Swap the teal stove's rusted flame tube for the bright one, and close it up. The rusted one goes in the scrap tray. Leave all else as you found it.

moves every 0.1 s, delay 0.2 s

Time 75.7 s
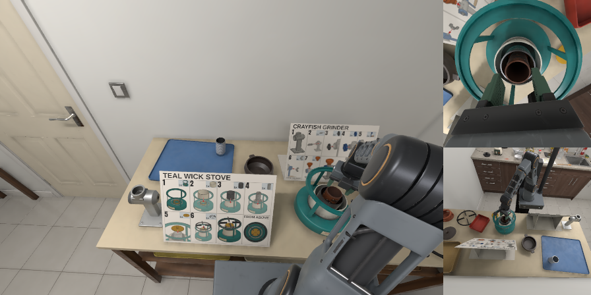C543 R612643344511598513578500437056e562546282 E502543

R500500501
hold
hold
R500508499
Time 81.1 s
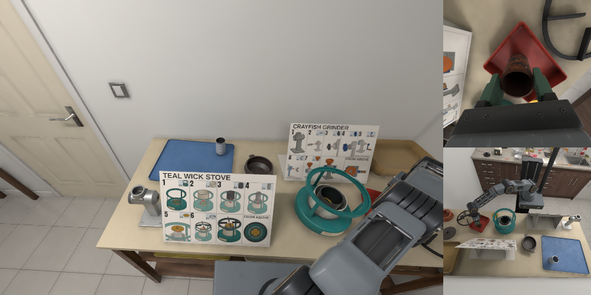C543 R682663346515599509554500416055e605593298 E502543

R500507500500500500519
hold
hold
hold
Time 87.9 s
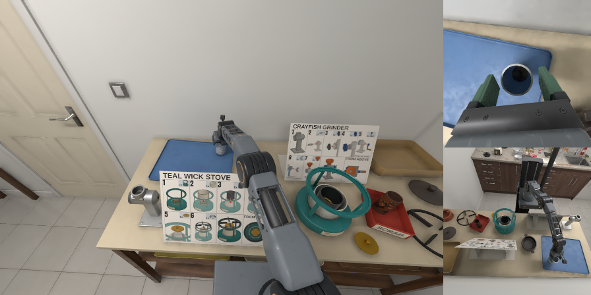C543 R500664438487584553597500525073e524600332 E502543

R500500500500500500460
R500500500500500500490
R500500500500500500490
R500500500500500500490
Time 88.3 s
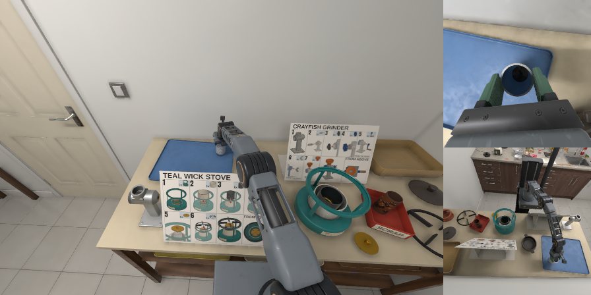C543 R500665438487584553597499525055e524599332 E502543

hold
hold
R501492499
R503483498
R512474491500501500500
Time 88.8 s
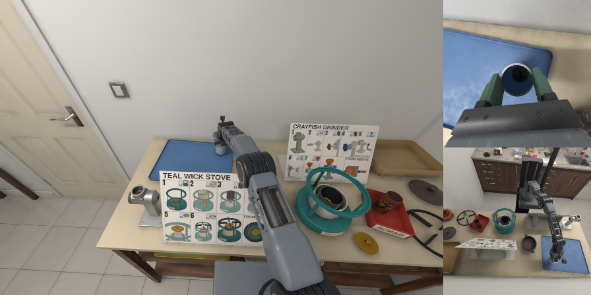C543 R500665438487584553597499525055e524599332 E502543

R522472482500502500500
R530471476500502500500
R534473472499502500500
R536475471499502500500
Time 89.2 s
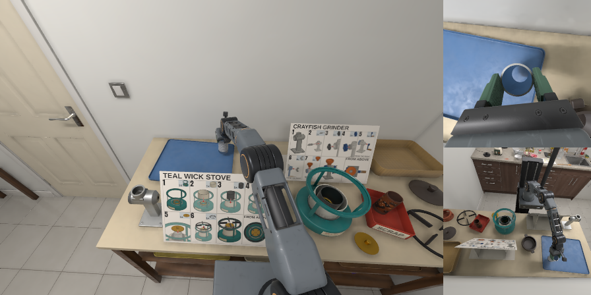C543 R505655433488584554597499523055e527586328 E502543

R537477470500503500500
R538478470500503500500
R537478470499503500500
R537477470499503500500
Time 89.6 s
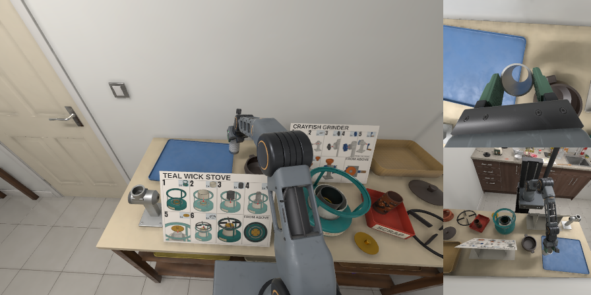C543 R521644420489583554598500520055e535567316 E502543

R537477471500503500500
R537475471500503500500
R537474471499503500500
R537474471499504499500
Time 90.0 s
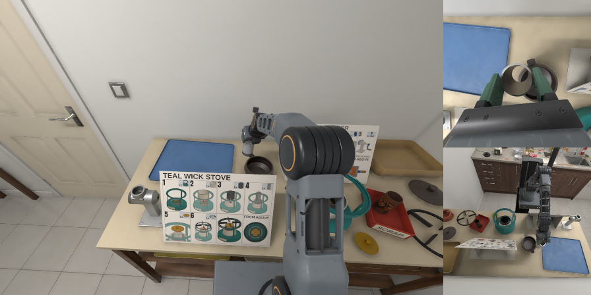C543 R537634407492583554599500515055e541555304 E502543

R537476471500504499500
R538479470500503500500
R539483468500503500500
R540486468500504500500
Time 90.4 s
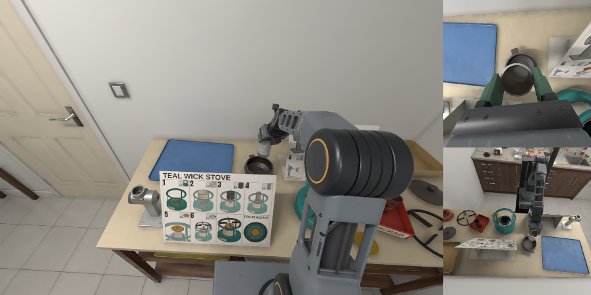C543 R553623394495584555599499510055e546546289 E502543

R540488468499504500500
R540490468499503500500
R541492467500503500500
R542493467500503500500
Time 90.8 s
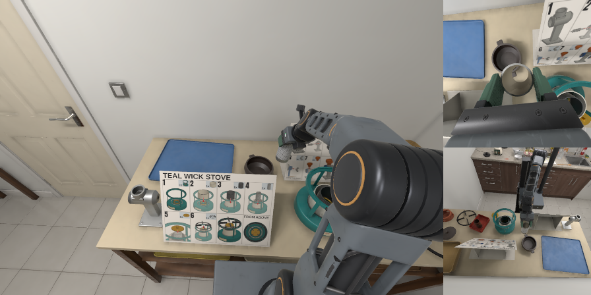C543 R570616379498584555600500505055e548542277 E502543

R542495467500503499500
R541499467500503499500
R541502467499503500500
R541507467499503500500
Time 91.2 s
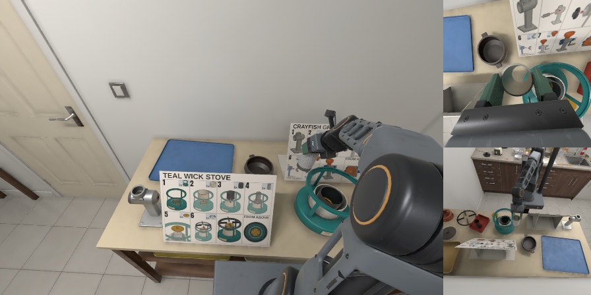C543 R588613364500583555600499501055e548541268 E502543

R539514469500503500500
R532522475
R524528482500502500500
R514527490
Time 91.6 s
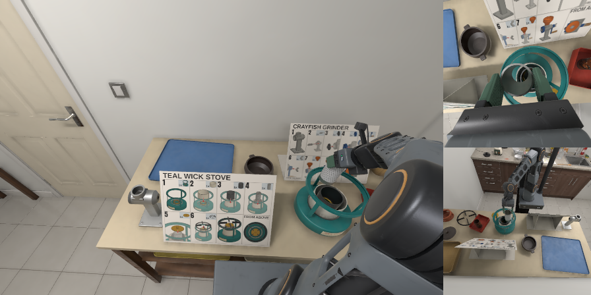C543 R605617349502584555600500496055e550540266 E502543

R506521496
R502512499
R500506500
hold
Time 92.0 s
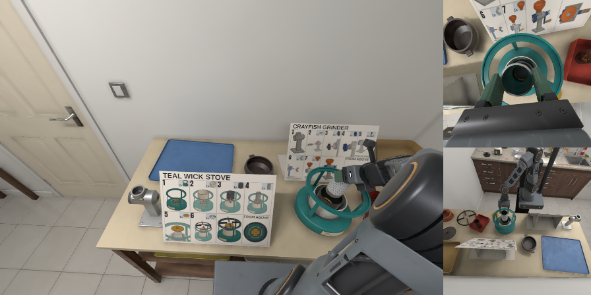C543 R612628344503584555600500494055e555542269 E502543

hold
hold
R500508499
R500518499
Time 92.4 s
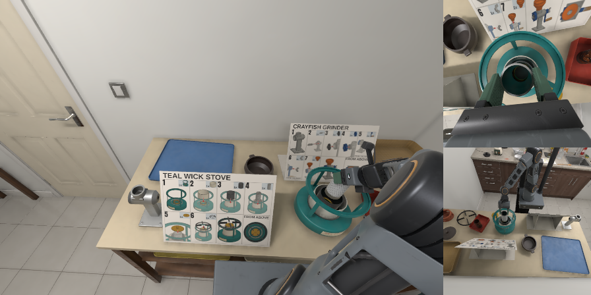C543 R612629344503584555600500494055e556542270 E502543

R501527499
R500533498499501499500
R500530499
R500524500500500500500
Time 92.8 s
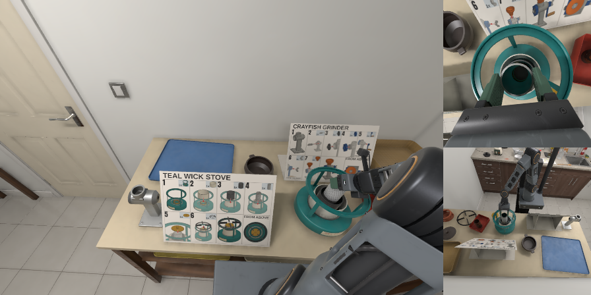C543 R612639344504584554600499494055e559543272 E502543

R500517500
R500511499
R500508500
R500508500
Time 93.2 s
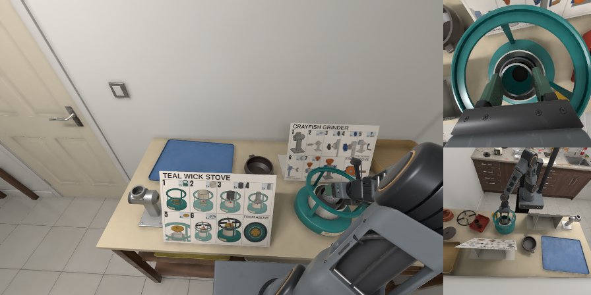C543 R612648343504584554600499494055e565545277 E502543

R500508500
R500507500
R500504500
hold
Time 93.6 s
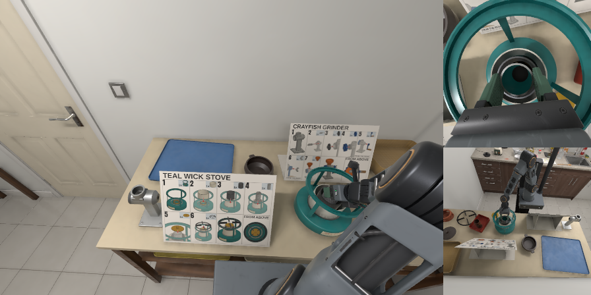C543 R612652343504584554600499494055e567547279 E502543

hold
R500500500500500500500
hold
hold
hold
R500500501500500500519
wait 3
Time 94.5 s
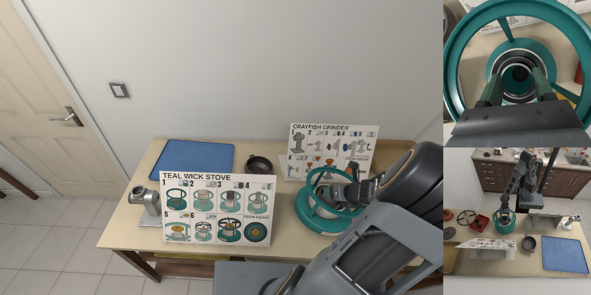C543 R612652343504584554600499494055e567547279 E502543

hold
hold
hold
hold
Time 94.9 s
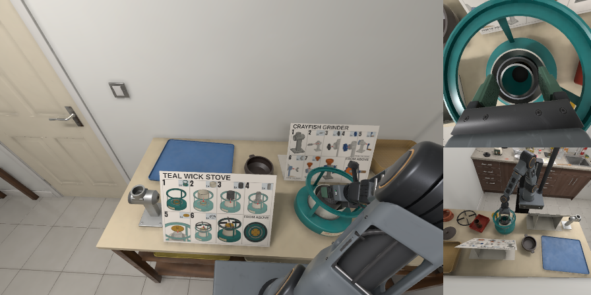C543 R612652344504584554600499494074e567547279 E502543

R500498499
R500491499
R501483498499501500460
R503477496498502500500
R509473491498504501500
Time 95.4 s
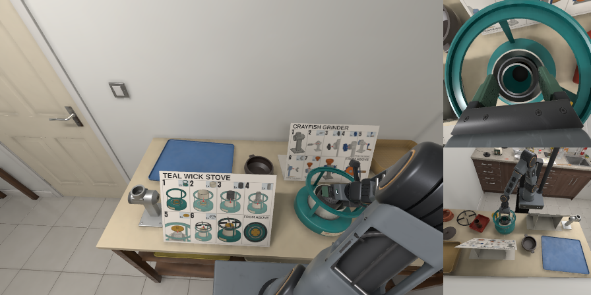C543 R612649343504584554600499494074e566546278 E502543

R518471483497507502500
R525472475495510503500
R531476469493512504500
R534483465493513504500
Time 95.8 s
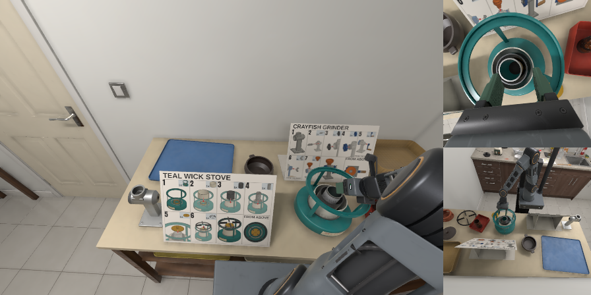C543 R618637338507586551599501485051e561543272 E502543

R536492463493514504500
R536501463492515504500
R535508463492515504500
R533513465492515504500
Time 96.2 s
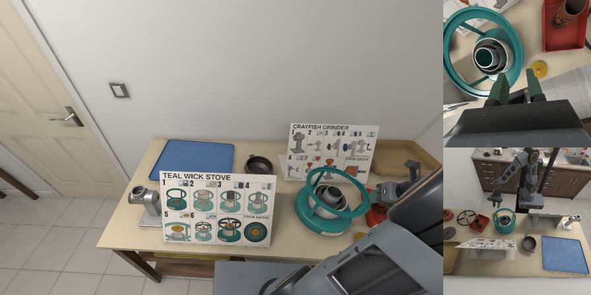C543 R631631324510591541595504468034e561543268 E502543

R529515469493513503500
R523514476494511503500
R512511488495509502500
R502513500496507501500
